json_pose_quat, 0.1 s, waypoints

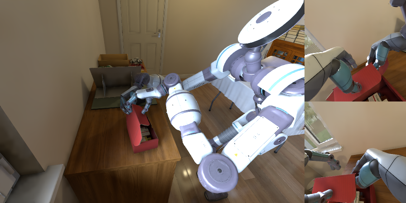R 773 -62 173, -11 81 -58, 99 10 -5, 0, tips 18 44 153, 31 58 153, 5 67 155. L 730 -9 220, 38 3 -93, -92 -8 -38, 56, tips 18 -17 154, 30 -94 154, 6 -94 154. Base. Camera 752 654 726, -13 -82 -56, -99 13 4
{"right": {"position": [0.773, -0.062, 0.173], "rotation": [0.356, -0.606, -0.649, -0.291], "gripper": 0.000, "thumb": [0.018, 0.044, 0.153], "index": [0.031, 0.058, 0.153], "middle": [0.005, 0.067, 0.155]}, "left": {"position": [0.730, -0.009, 0.220], "rotation": [0.142, -0.725, 0.661, -0.130], "gripper": 0.056, "thumb": [0.018, -0.017, 0.154], "index": [0.030, -0.094, 0.154], "middle": [0.006, -0.094, 0.154]}, "base": [0.000, 0.000, 0.000]}

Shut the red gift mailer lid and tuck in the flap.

{"right": {"position": [0.774, -0.063, 0.174], "rotation": [0.352, -0.610, -0.648, -0.291], "thumb": [0.032, 0.078, 0.139], "index": [0.029, 0.050, 0.149], "middle": [0.007, 0.053, 0.148]}, "left": {"position": [0.756, -0.007, 0.194], "rotation": [0.173, -0.719, 0.655, -0.156], "gripper": 0.061, "thumb": [0.020, -0.014, 0.154]}}
